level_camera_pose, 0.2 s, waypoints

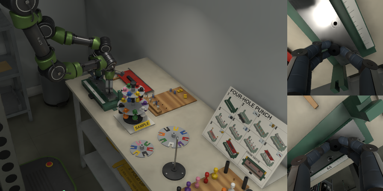R -169 1162 1663, -1 100 -7, -3 -7 -100, 15, tips 0 -18 145, 12 15 146, -12 14 146. L -257 1163 1799, 7 100 -2, -99 7 13, 15, tips 0 17 145, 12 -16 146, -12 -15 146. Base. Camera 2038, 1 58 81, 100 -2 0
R458790666499600493497493400015t500500500i500500500m500500500 L436791700507600498401507513015t500500500i500500500m500500500 B500500500

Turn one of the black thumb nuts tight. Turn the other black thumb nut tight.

R458790666497600494452493413001t500510497i500494498m500494498 L436790700504600496419506558001t500488496i500506498m500509497
